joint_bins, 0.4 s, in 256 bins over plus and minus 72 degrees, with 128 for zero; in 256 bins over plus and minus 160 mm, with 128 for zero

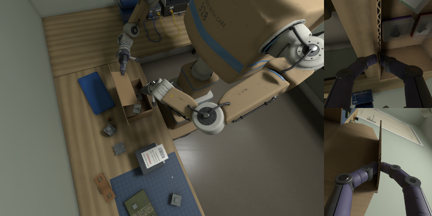R joints 34 32 -71 66 5 47 25, 460 -78 204, 37 92 11, -36 3 93, 0, tips 0 -5 145, 0 8 146. L joints 63 12 -100 82 -38 -16 -37, 370 -24 73, 12 -51 -85, 99 -3 16, 0, tips 0 7 145, 0 -7 146. Torso joints 625. Base. Camera 511 355 828, -23 -29 -93, -91 41 10

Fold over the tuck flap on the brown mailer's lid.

131 140 133 154 113 103 169 0 128 127 129 128 127 127 128 128 128 128 128 128 128 0 128 128 128 128 128 128 128 128 128 128
